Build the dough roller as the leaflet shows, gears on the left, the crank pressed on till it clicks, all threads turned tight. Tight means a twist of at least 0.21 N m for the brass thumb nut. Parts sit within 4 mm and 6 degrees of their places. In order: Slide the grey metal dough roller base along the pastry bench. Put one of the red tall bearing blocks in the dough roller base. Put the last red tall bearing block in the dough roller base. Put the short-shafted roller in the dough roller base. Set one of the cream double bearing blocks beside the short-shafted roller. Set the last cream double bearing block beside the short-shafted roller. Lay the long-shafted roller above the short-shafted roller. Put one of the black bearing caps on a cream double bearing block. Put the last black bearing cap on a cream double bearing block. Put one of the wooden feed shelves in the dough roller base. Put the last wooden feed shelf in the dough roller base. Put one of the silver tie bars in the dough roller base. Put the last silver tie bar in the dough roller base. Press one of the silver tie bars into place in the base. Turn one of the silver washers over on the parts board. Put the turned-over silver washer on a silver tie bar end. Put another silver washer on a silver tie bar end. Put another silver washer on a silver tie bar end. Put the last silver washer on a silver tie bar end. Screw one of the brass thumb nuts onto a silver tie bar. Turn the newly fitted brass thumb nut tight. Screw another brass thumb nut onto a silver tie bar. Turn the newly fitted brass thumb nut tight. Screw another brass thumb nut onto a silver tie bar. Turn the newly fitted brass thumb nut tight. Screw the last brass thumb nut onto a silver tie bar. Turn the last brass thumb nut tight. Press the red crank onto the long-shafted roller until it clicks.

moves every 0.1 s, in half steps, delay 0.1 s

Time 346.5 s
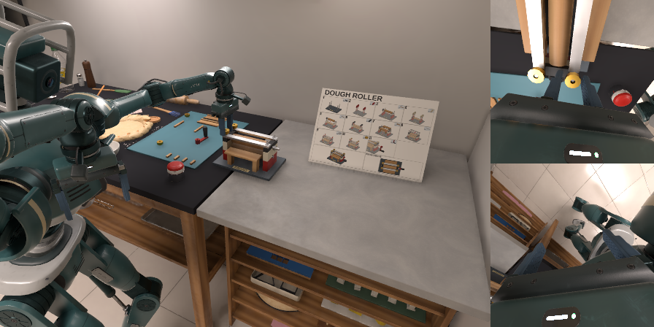C532 R420617384500600500418500443110e415548311 L481640526500600501455501411036e411606541

L500498500499392497500
L500500500498392499500
L500500500498392499500
L500500500498392499500
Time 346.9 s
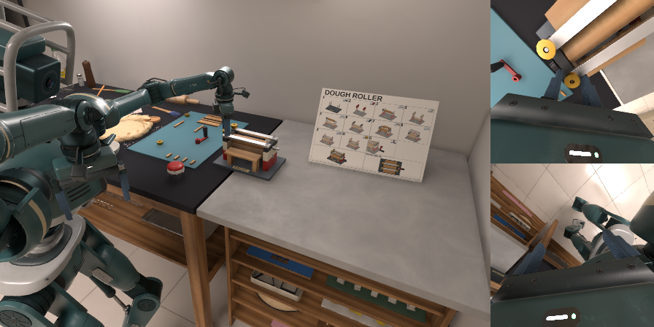C532 R420617384500600500418500443110e415548311 L481640526501600501533501406036e411606542

L500500500501394498500
L500500500501394498500
L500500500498392499500
L500500500498390499500
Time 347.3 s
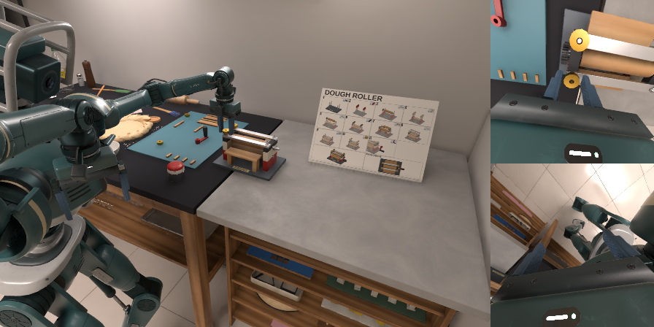C532 R420617384500600500418500443110e415548311 L481640526501600502591500458036e411606541

L500502500498392499500
L500500500500394500500
L500500500500392500500
L500500500499392497500
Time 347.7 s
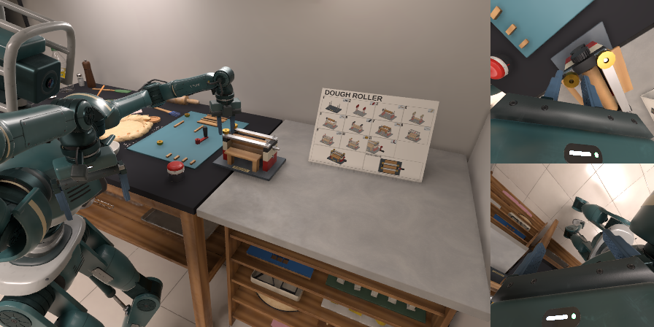C532 R420617384500600500418500443110e415548311 L481640526500600501593499537036e411607541

L500500500499416497500
L500500500500458500500
hold
L500500500
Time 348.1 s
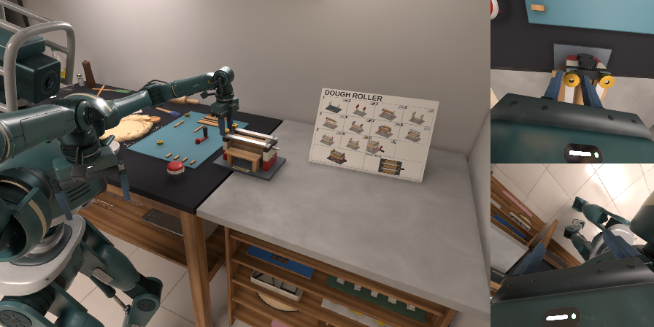C532 R420617384500600500418500443110e415548311 L481640526500600501556499583036e411608541

hold
L500500500500500500464
L500500500
hold
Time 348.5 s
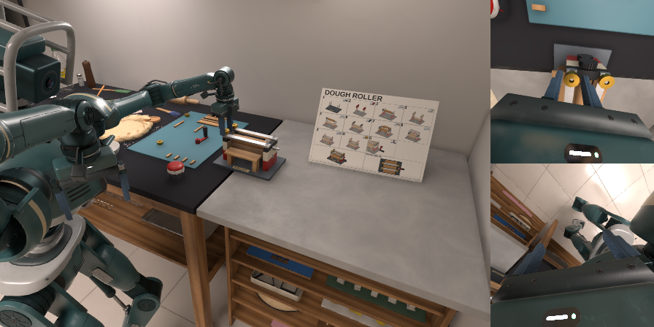C532 R420617384500600500418500443110e415548311 L481640526500600501556499583035e411608541

hold
hold
hold
L501500503500524500500
L501500503500568500500e496490503
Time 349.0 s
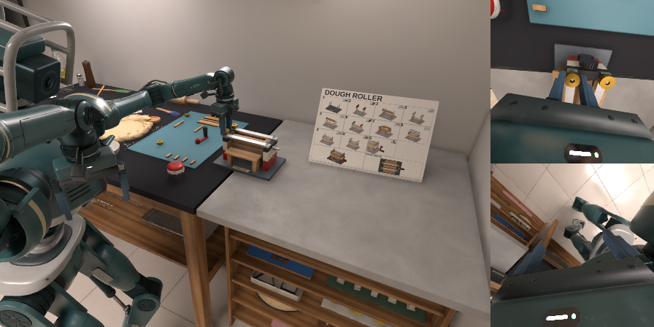C532 R420617384500600500418500443110e415548311 L481640525500600501556499583026e411608541

L501500503500598500500
L501500503502608501500
L502500501502608501500
L502500501502608501500
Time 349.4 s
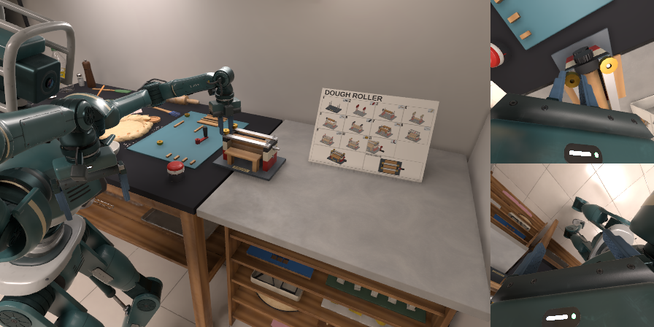C532 R420617384500600500418500443110e415548311 L481640525500600501594500534025e411606541

L502500501502610501500
L502500501502608501500
L502500501502610501500
L502500501502610501500
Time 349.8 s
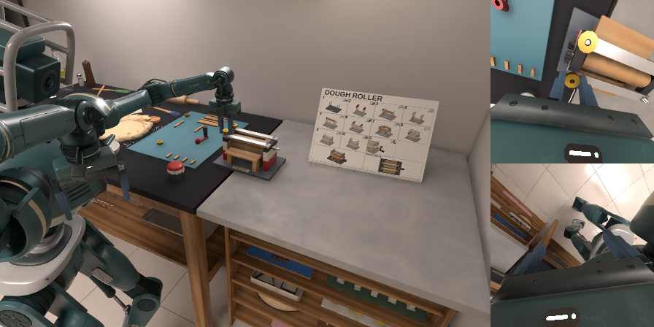C532 R420617384500600500418500443110e415548311 L481640525500600501590500456025e411606542

L502500501502610501500
L502500501502610501500
L502500501504610502500
L502500501504610502500
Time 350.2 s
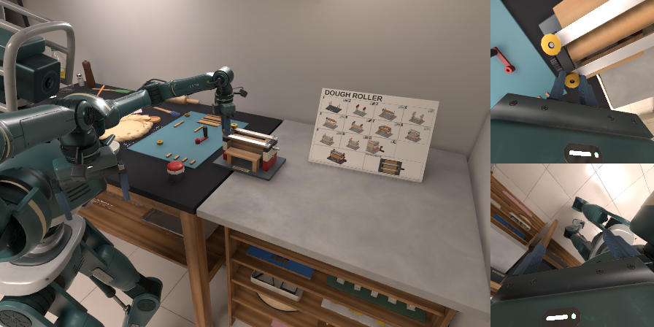C532 R420617384500600500418500443110e415548311 L481640525501600500529500404025e410607542

L502500501504608502500
L502500501502608501500e500494500
L502500501502608501500
L502500501502608501500
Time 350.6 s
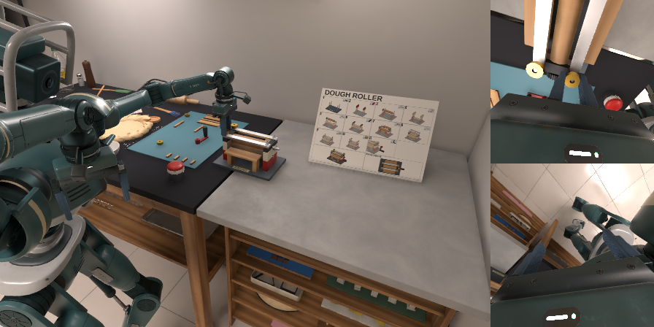C532 R420617384500600500418500443110e415548311 L481640525500600501451501413025e411606542

L502500501502610501500
L502500501502608501500
L502500501502610501500
L502500501502608501500
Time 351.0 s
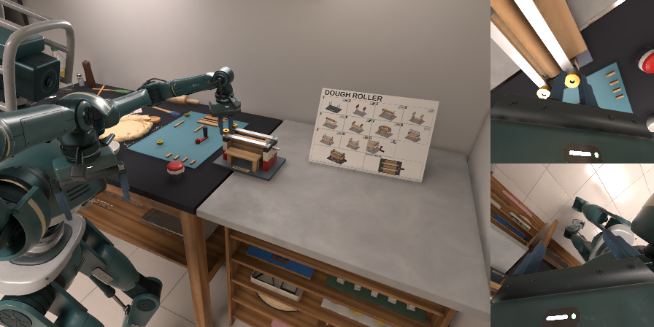C532 R420617384500600500418500443110e416547311 L481640525500600501403501476025e411606542

L502500501502608501500
L502500501502608501500
L502500501504608502500
L502500501504608502500e502490501
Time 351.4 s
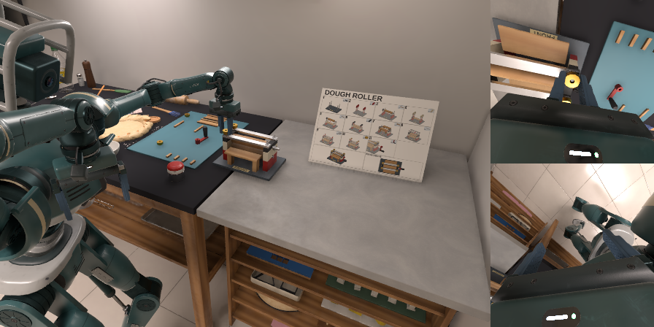C532 R420617384500600500418500443110e416547311 L481640525501600501416500554025e410606542

L502500501503610504500
L502500501501608503500
L502500501502586501500
L502500501502542501500
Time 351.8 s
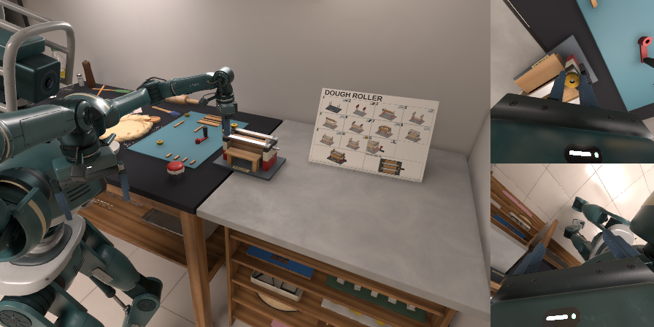C532 R420617384500600500418500443110e415548311 L481640525500600501480499598025e410605542

L502500501502510501500
hold
hold
L502500501501500498511
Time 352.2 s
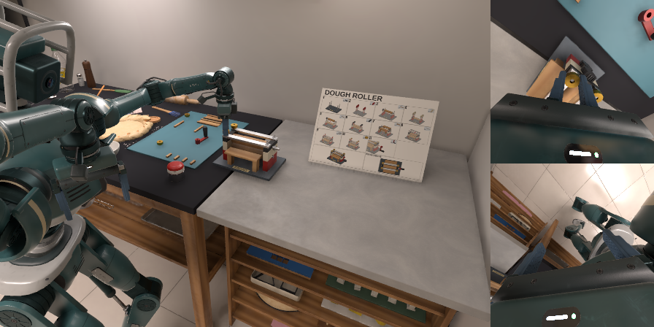C532 R420617384500600500418500443110e415548311 L481640525500600501499499600025e410605542

hold
L502500501502500501500
hold
L500500500500476500500
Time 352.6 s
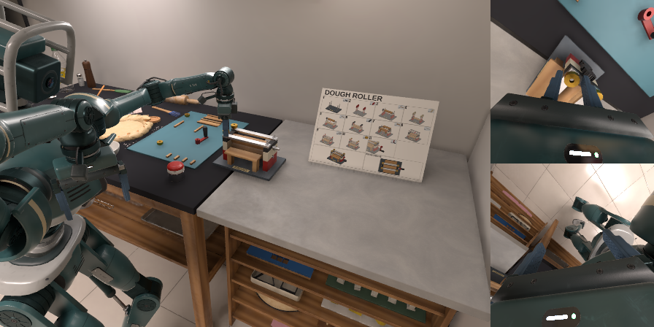C532 R420617384500600500418500443110e415548311 L481640526500600501499499600036e410605542

L500500500500432500500
L500500500499402497500
L500500500499394497500
L500500500498392499500
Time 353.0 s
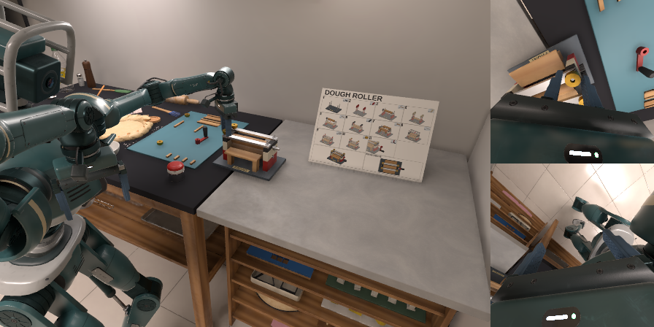C532 R420617384500600500418500443110e415548311 L481640526501600501448499586036e411605542

L500500500498392499500
L500500500500394500500
L500500500500392500500
L500500500499392497500
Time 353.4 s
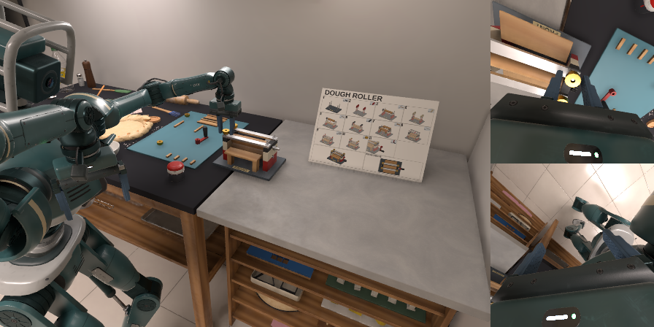C532 R420617384500600500418500443110e415548311 L481640526500600501402500522036e411606541

L500500500499392497500
L500500500499392497500e496492503
L500500500498392499500
L500500500500392500500
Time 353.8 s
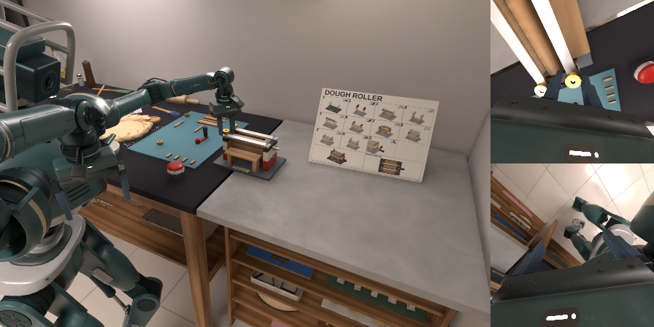C532 R420617384500600500418500443110e415548311 L481640526501600501417501445036e411606542

L500502500500392500500
L500500500499392497500
L500500500499392497500
L498500499500390500500
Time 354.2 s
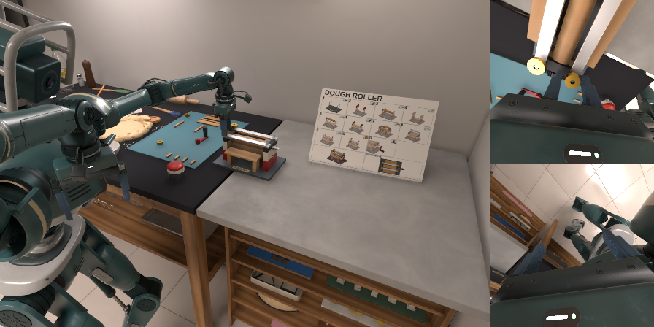C532 R420617384500600500418500443110e415548311 L481640526501600501483501401036e411606542

L500500500500392500500
L500500500499392497500
L500500500499392497500
L500500500498394499500
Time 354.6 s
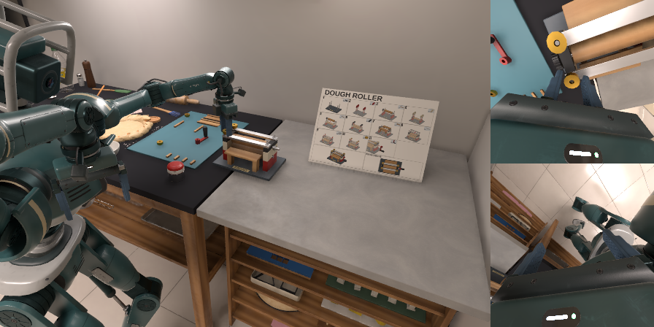C532 R420617384500600500418500443110e415548311 L481640526501600501560501420036e411606542

L500500500498392499500
L500500500500390500500
L500500500501390498500
L500500500501394498500
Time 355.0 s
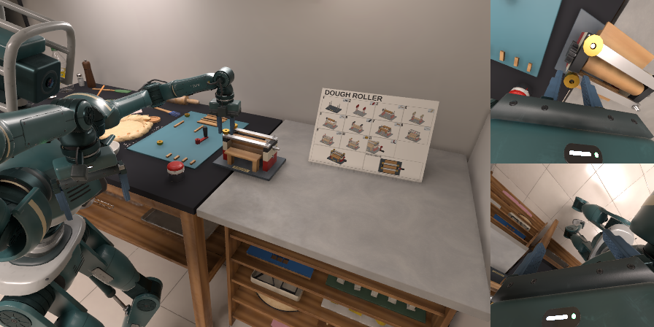C532 R420617384500600500418500443110e415548311 L481640526500600501599500489036e411607541

L500500500498392499500e500496500
L500500500498392499500
L500500500498392499500
L500500500500416500500
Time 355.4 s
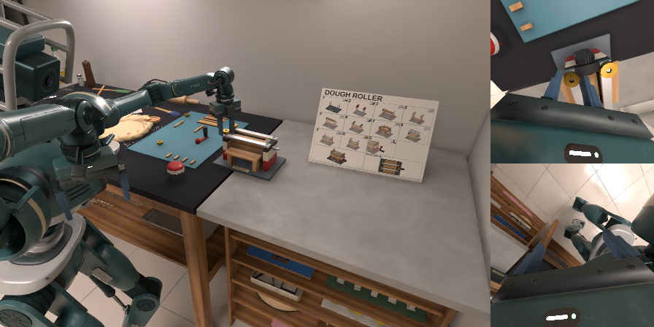C532 R420617384500600500418500443110e416547311 L481640526500600501577499564036e411607541

L500500500500460500500
hold
hold
L500500500500502500464
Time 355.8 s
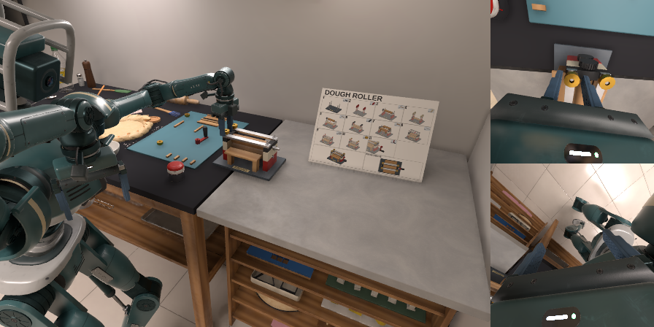C532 R420617384500600500418500443110e416547311 L481641526500600501556499583036e411607541

hold
hold
hold
L501500503501506498500
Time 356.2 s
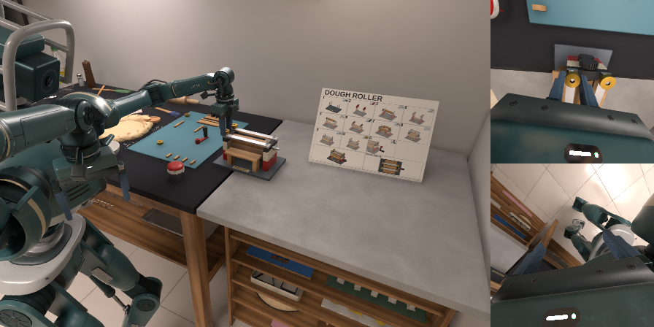C532 R420617384500600500418500443110e416547311 L481641525500600501556499583026e411607541

L501500503500544500500
L501500503502586501500
L501500503502604501500
L501500503502608501500
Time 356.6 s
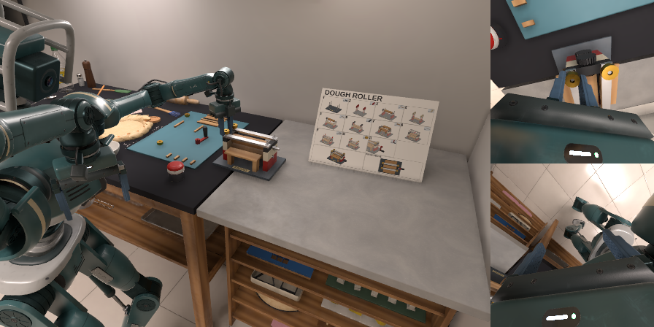C532 R420617384500600500418500443110e416547311 L481641525500600501585499552025e411607541

L501500503502608501500
L501500503502610501500
L503500504502610501500
L503500504502610501500
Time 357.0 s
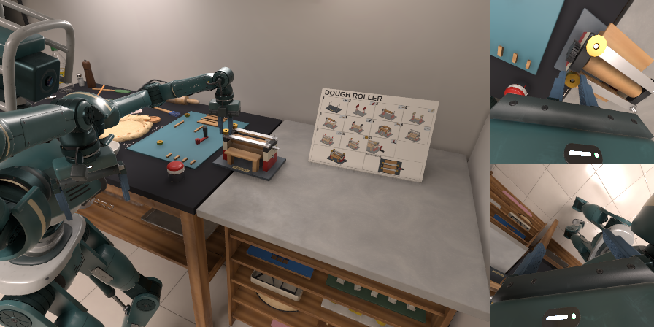C532 R420617384500600500418500443110e416547311 L481641525501600501599500484025e411607541

L503500504502608501500e499490502
L504500502504608502500
L504500502504608502500
L504500502502608501500
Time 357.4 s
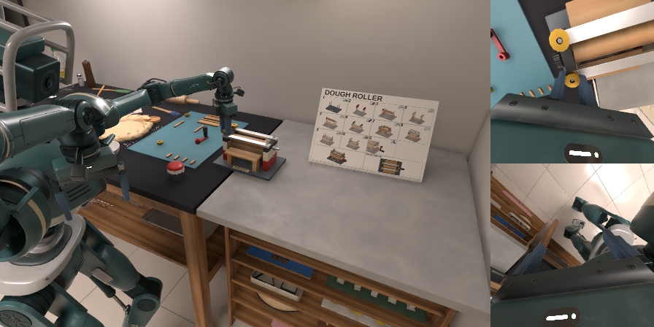C532 R420617384500600500418500443110e415548311 L481641525500600501548501412025e410606542

L504500502502610501500
L504500502502610501500
L504500502502608501500
L504500502502610501500
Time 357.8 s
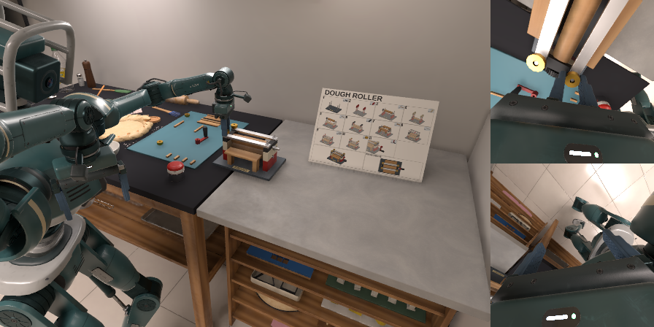C532 R420617384500600500418500443110e415548311 L481641526500600501469501405025e410606542

L504500500502608501500
L504500500502608501500
L503500499502610501500
L503500499502612501500
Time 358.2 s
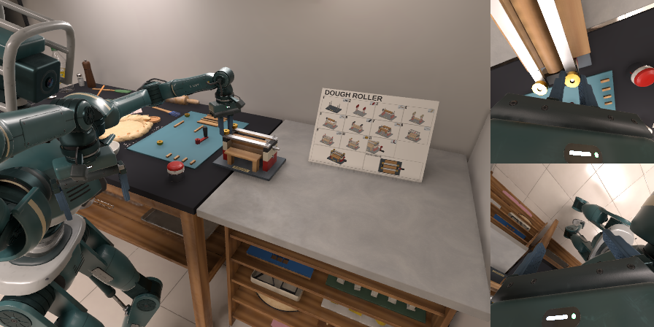C532 R420617384500600500418500443110e415548311 L481641526500600501410500456025e411606542

L503500499502610501500
L503500499502610501500
L503500499502608501500
L503500499502610501500e499490502
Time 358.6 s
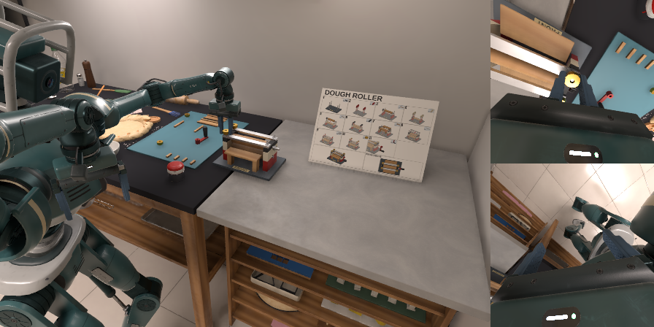C532 R420617384500600500418500443110e415548311 L481641526500600501406500535025e411606542

L502500501501610503500
L502500501501612503500
L502500501502610501500
L500500500502602501500
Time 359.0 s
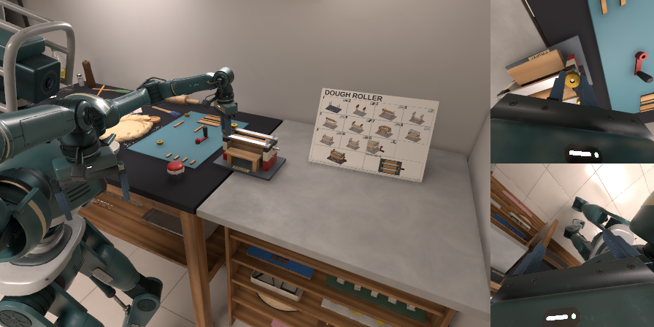C532 R420617384500600500418500443110e415548311 L481641526501600500462500592025e410605542

L502500501502564501500
L502500501502524501500
hold
hold
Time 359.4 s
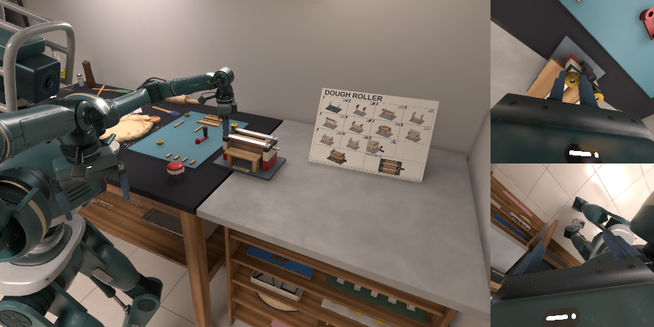C532 R420617384500600500418500443110e415548311 L481641525501600500499500600025e410605542

L502500501502500501511
hold
L500500500
hold
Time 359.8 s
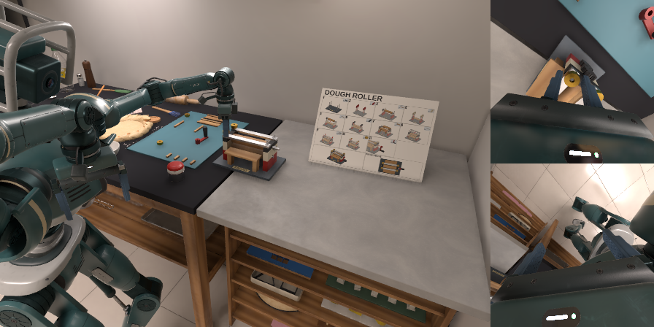C532 R420617384500600500418500443110e415548311 L481641526500600501500499600036e411605542

L498500499500474500500
L500500500501432498500
L500500500501402498500
L500500500500394500500
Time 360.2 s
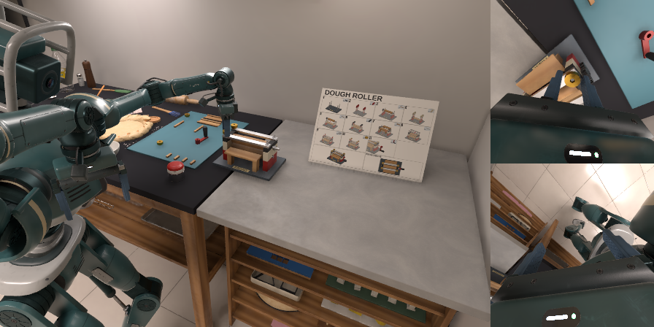C532 R420617384500600500418500443110e415548311 L481641526501600501467499594036e410605542

L500500500498394499500
L500500500499390497500
L500500500499390497500
L500500500498394499500
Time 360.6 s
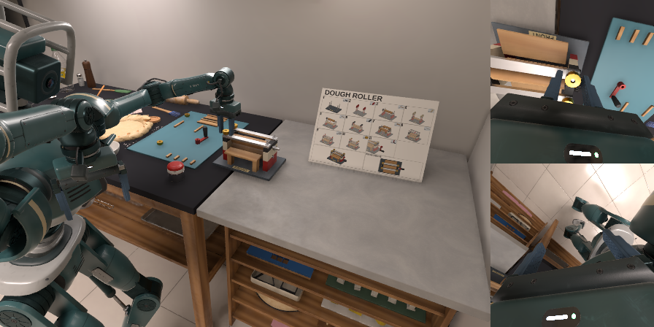C532 R420617384500600500418500443110e415548311 L481641526501600501409500541036e411606542

L500500500498392499500
L500500500498390499500e497496501
L500500500501392498500
L500500500501392498500
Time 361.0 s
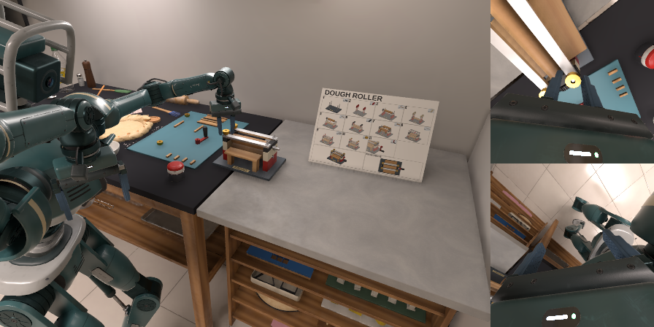C532 R420617384500600500418500443110e415548311 L481640526500600501407501462036e411606542

L500500500498392499500
L500500500498392499500
L500500500499392497500
L500500500501392498500
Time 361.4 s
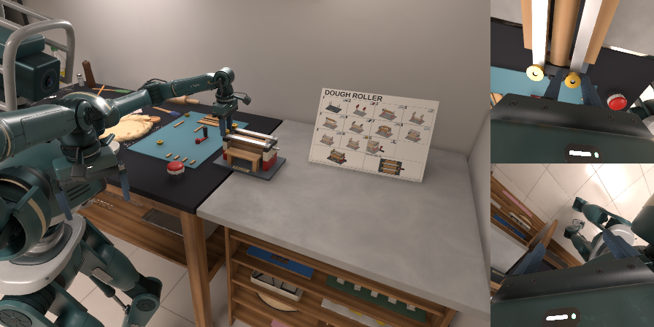C532 R420617384500600500418500443110e416547311 L481641526500600501463501407036e411606541

L500498500500392500500
L500500500498392499500
L500500500499390497500e496494503
L500500500501390498500
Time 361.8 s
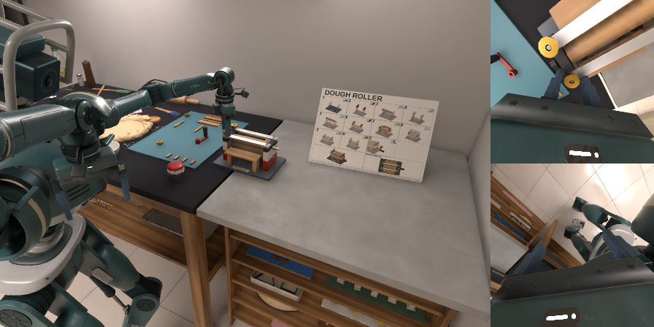C532 R420617384500600500418500443110e416547311 L481641526500600501542501409036e411607541

L500498500499392497500
L500500500498392499500
L499500502498390499500
L500500500500392500500
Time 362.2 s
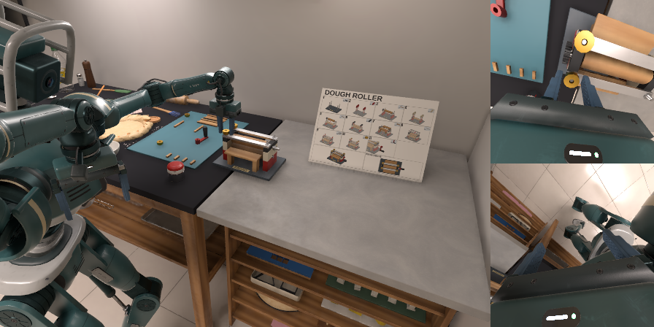C532 R420617384500600500418500443110e415548311 L481640526500600501595500469036e411606542

L500500500500392500500
L500500500499392497500
L500500500499392497500
L500500500498392499500
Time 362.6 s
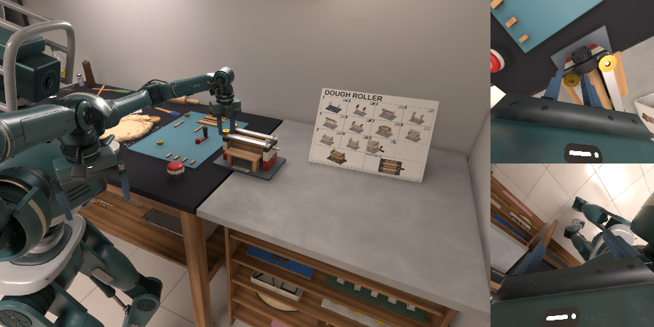C532 R420617384500600500418500443110e415548311 L481640526501600501588499548036e411607541

L500500500500418500500
L500500500500458500500
hold
hold
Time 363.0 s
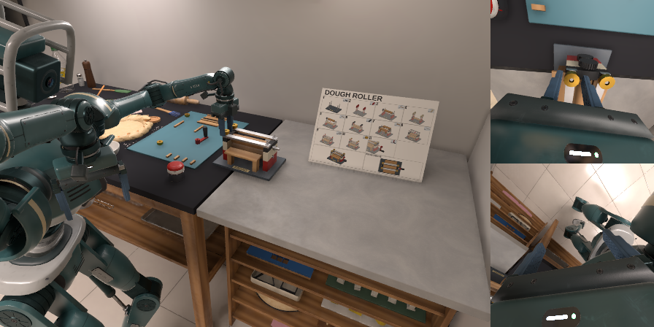C532 R420617384500600500418500443110e415548311 L481640526500600501556499583036e411608541

L500500500500502500464
hold
hold
hold
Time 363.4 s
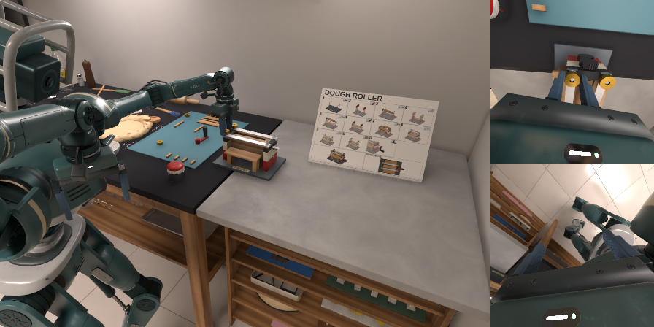C532 R420617384500600500418500443110e415548311 L481640525500600501556499583027e411608541

L501500503500506500500
L501500503500544500500
L501500503502586501500
L501500503502608501500e496490503
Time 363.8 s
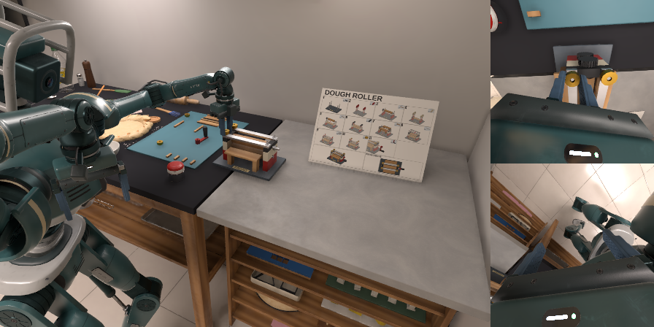C532 R420617384500600500418500443110e415548311 L481640525500600501567499574025e411608541

L501500503502612501500
L501500503502610501500
L503500504502610501500
L503500504502610501500
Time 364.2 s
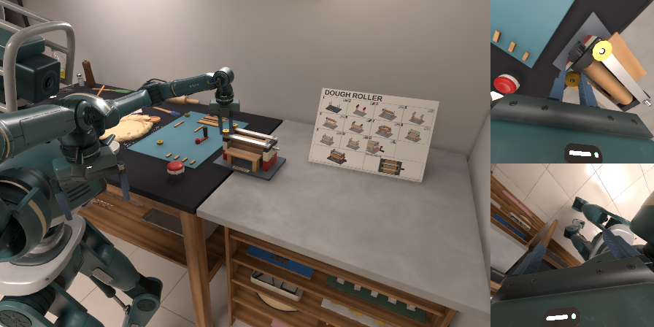C532 R420617384500600500418500443110e415548311 L481640525500600500600500493025e411606542

L503500504502612501500
L503500504504612502500
L503500504504610502500
L504500502502610501500
